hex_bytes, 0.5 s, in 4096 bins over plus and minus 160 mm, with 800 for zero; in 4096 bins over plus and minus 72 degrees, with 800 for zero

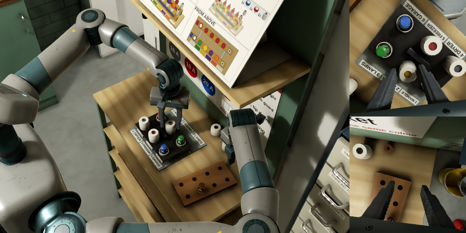R 196 1111 702, 7 100 5, 55 0 -84, 56. L -23 1130 905, 0 100 0, -99 0 15, 47. Base. Camera 1202, -1 77 64, 100 1 0

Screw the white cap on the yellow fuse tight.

8008008008008008008F77FF7FB80080C7FF803F22800800800
